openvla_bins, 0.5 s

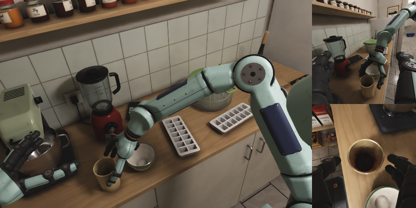R -181 247 850, -51 75 42, -17 -57 80, 115, tips 0 -70 177, 15 68 178, -15 68 178. L -299 138 619, 57 -47 67, 82 32 -48, 152, tips 0 92 177, 15 -91 178, -15 -91 178. Camera 806, -9 -80 -59

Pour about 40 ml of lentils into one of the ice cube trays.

113 148 140 128 128 128 169 128 132 128 128 122 128 128 122 128 128 128 128 128 128 128 255 128 128 128 128 128 128 128 128 128
